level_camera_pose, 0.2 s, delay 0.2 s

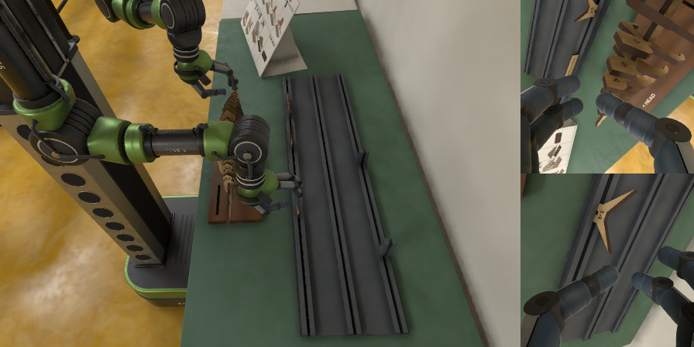R 13 681 410, 51 85 13, 73 -51 46, 23, tips 0 1 141, 12 52 147, -12 29 147. L -141 582 711, 47 87 17, -79 50 -37, 13, tips 0 -1 140, 12 -32 147, -12 -29 147. Base. Camera 810, -5 80 59, 100 7 0
R503670353551585513573449546023t500500500i500500500m500500500 L465645428547587517421550463013t500500500i500500500m500500500 B500500500

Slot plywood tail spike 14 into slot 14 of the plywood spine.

R508676366547587515568454557023 L467657457550586504414550492013
